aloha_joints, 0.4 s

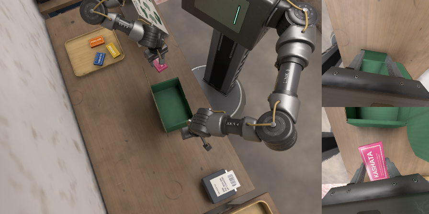R joints 78 24 -121 135 -71 -33 125, 293 -198 129, 0 0 -100, 96 -28 0, 54. L joints 90 27 -119 102 -53 -3 41, 494 171 161, 0 -16 -99, 85 -52 9, 61. Torso joints 866. Base. Camera 760 319 1325, -23 -27 -94, -65 76 -6
[1.567, 0.475, -2.069, 1.777, -0.923, -0.055, 0.710, 0.55, 1.365, 0.417, -2.110, 2.357, -1.242, -0.570, 2.177, 0.49, 0.866, 0.000, 0.000, 0.000]

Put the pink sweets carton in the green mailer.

[1.566, 0.475, -2.069, 1.777, -0.922, -0.056, 0.709, 0.55, 1.409, 0.213, -2.019, 2.118, -1.224, -0.382, 2.425, 0.44, 0.866, 0.000, 0.000, 0.000]
